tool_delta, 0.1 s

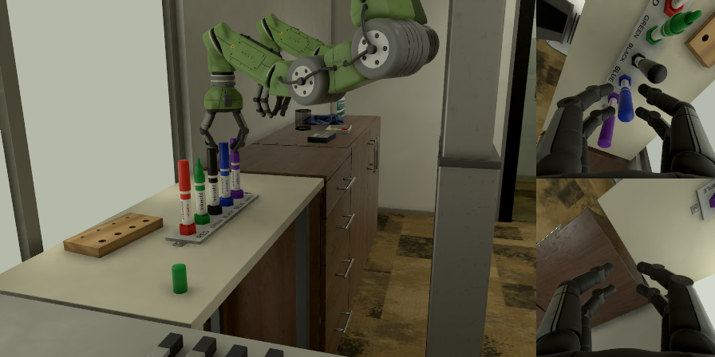R 11 194 1561, 0 100 0, -76 0 -65, 31, tips 19 -24 147, 18 24 146, -18 23 147, -18 -23 146. L -113 234 1209, -2 100 -1, -98 -2 -19, 33, tips 19 25 147, 18 -25 147, -18 -23 144, -18 23 144. Base. Camera 398, -1 25 97, 100 2 0

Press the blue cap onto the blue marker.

R500500500500500500499t500501499i500500500m500500500r500500500 L500500500500500500499t500501499i500500500m500499502r500501502 B500500500
